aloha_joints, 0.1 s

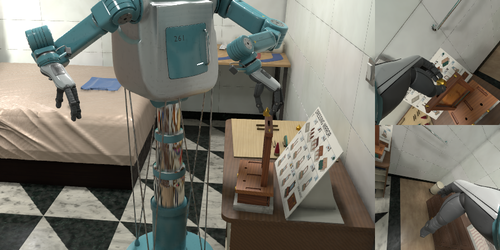R joints -43 33 72 123 76 -84 -21, 189 -541 395, -1 1 -100, 100 -1 -1, 96, tips 15 -12 123, 21 106 124, 4 106 125. L joints 71 8 -86 88 35 -102 105, 485 23 349, 0 1 -100, -87 -50 0, 18, tips 15 -31 124, 24 -64 125, 6 -65 125. Torso joints 552. Base. Camera 1310 -1065 832, -69 62 -38, 66 75 1
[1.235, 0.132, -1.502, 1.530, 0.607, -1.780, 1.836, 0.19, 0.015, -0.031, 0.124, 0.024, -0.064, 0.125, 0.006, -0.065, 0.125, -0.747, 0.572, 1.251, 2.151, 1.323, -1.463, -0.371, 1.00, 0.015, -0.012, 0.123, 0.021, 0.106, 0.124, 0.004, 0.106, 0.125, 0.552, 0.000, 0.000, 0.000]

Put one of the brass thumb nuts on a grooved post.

[1.260, 0.055, -1.520, 1.363, 0.613, -1.677, 1.773, 0.04, 0.016, -0.040, 0.121, 0.023, -0.059, 0.123, 0.007, -0.061, 0.123, -0.747, 0.570, 1.251, 2.153, 1.324, -1.463, -0.371, 1.00, 0.015, -0.012, 0.123, 0.021, 0.106, 0.124, 0.004, 0.106, 0.125, 0.553, 0.000, 0.000, 0.000]
